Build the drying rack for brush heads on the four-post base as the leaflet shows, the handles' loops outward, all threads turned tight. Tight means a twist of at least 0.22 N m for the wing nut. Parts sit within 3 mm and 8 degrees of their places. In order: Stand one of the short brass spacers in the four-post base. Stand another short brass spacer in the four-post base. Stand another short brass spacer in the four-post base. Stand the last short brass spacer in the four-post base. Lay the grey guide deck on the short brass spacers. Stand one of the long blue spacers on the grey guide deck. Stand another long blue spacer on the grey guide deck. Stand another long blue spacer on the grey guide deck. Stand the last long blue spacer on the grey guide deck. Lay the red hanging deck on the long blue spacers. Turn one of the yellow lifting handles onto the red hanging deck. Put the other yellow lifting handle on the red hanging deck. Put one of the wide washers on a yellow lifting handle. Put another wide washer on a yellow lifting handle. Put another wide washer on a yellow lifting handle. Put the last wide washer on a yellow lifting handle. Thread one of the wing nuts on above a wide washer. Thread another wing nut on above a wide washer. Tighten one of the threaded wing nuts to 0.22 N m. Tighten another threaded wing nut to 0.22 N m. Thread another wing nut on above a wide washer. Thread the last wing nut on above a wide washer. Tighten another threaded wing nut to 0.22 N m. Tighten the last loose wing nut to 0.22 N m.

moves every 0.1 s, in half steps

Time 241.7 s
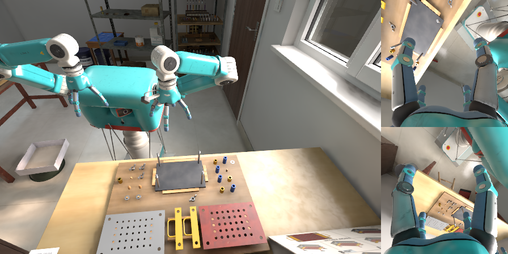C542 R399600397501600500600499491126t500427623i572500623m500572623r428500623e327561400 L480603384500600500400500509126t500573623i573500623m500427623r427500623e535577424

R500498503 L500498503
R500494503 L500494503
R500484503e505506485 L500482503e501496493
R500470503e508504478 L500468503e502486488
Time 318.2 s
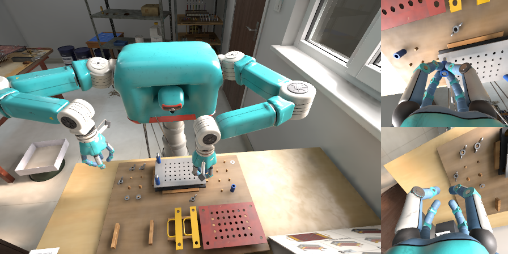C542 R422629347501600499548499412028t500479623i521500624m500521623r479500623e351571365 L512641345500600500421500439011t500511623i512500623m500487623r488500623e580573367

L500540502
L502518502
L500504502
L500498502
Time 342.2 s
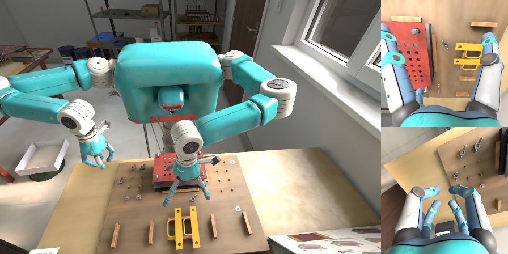C542 R422629347501600499548499412028t500479623i521500624m500521623r479500623e351571365 L498631329500600501581501442126t500583618i600500605m500418618r400500605e563568362

L503500490
hold
hold
L500496502500500500500
hold
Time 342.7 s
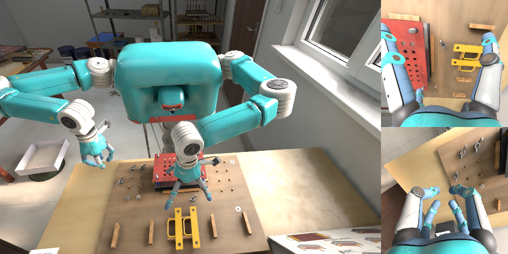C542 R422629347501600499548499412028t500479623i521500624m500521623r479500623e351571365 L498631328500600500582500443126t500583618i600500605m500418618r400500605e562568361

L500496498500498500500t500482506i497500503m500518505r504500504
L501498492500492500500t500478506m500522505
L504498486500486500500t500480504
L506498483500482500500t500488501m500513501
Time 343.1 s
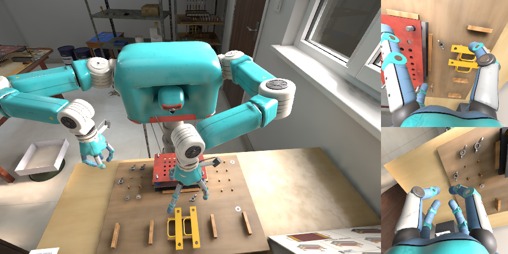C542 R421629347501600499548499412028t500479623i521500624m500521623r479500623e351571365 L499631325500600500586500449111t500562623i597500608m500438623r403500608e562568361

L507496477500478500500t500493500m500511500
L508496471500474500500t500494500m500511500
L510498469498470500500m500511500
L511498467498468500500t500495500m500511500
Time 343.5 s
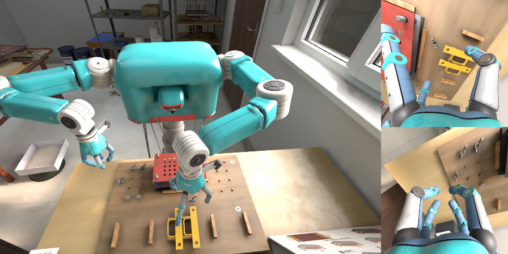C542 R421629347501600499548499412028t500479623i521500624m500521623r479500623e351571365 L501631319500600500595500468091t500555624i596500608m500450623r403500608e560569361

L511498465500468500500t500494500m500511500
L511500465500468500500t500492500m500511500
L511500465500468500500t500492500m500512500
L511500467500468500500t500492500m500512500
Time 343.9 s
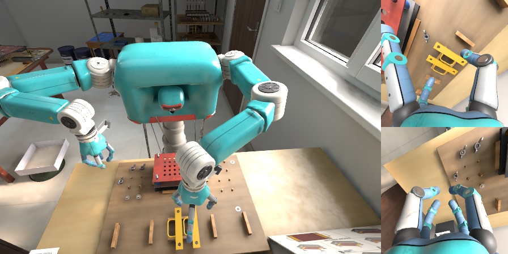C542 R422629347501600499548499412028t500479623i521500624m500521623r479500623e351571365 L503631311500600500600500492070t500546624i596500608m500463624r403500608e557570360

L508506469500470500500t500493500m500513500
L508514475498472500500t500489500m500513500
L504522484498480500500t500488500m500508500
L503530492t500487500m500506500
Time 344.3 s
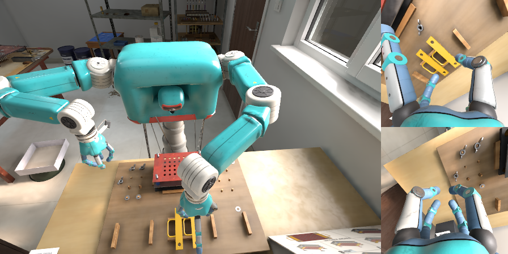C542 R422629347501600499548499412028t500479623i521500624m500521623r479500623e351571365 L504636306500600500600500510045t500534624i596500608m500475624r403500608e553573360

L500534500t500487499m500504499
L500534502t500496499m500507498
L502530502t500490496i498500502m500518493r502500502
L500524502500500500500t500497500i499500500m500501500r501500500
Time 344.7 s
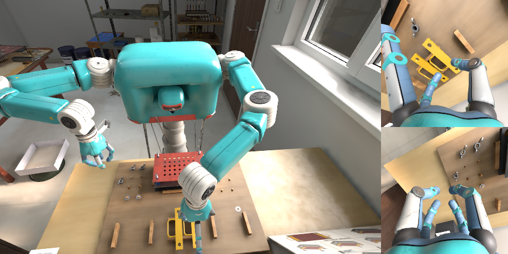C542 R422629347501600499548499412028t500479623i521500624m500521623r479500623e351571365 L505643306500600500600500510024t500523621i596500609m500486620r404500609e552577359

L500520502t500492498i499500501m500507497r501500501
L500516502t500502502i501500499m500492503r499500499
L500510502t500500501i503500497
Li502500498
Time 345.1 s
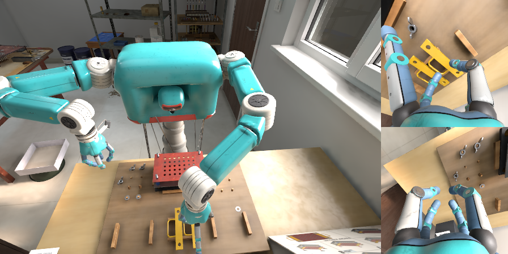C542 R422629347501600499548499412028t500479623i521500624m500521623r479500623e351571365 L504647306500600500600500510027t500521623i595500610m500481622r405500610e552579360

Li502500498m500496501
Li503500497
Li503500497
L500508500
L498526500
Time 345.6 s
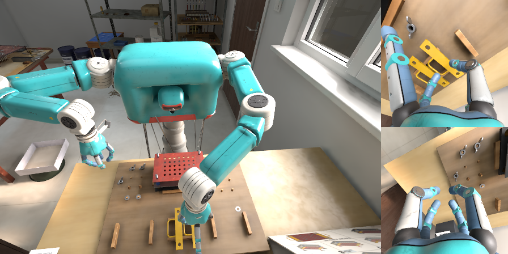C542 R422629347501600499548499412028t500479623i521500624m500521623r479500623e351571365 L504649305500600500600500510029t500521623i594500610m500479623r405500610e552580360

L498536500
L500534502
L500524502
L500510502
